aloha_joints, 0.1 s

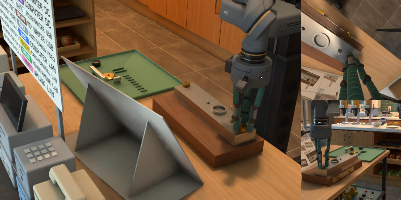R joints -57 11 59 63 -19 67 131, 485 475 917, 1 0 -100, -97 24 -1, 26. Torso joints 813. Camera 1228 1229 1567, -44 -75 -49, -86 50 1
[-0.987, 0.191, 1.031, 1.107, -0.325, 1.168, 2.290, 0.21, 0.813]

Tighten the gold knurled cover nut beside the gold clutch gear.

[-0.915, 0.094, 1.024, 1.120, -0.323, 1.160, 1.805, 0.30, 0.813]
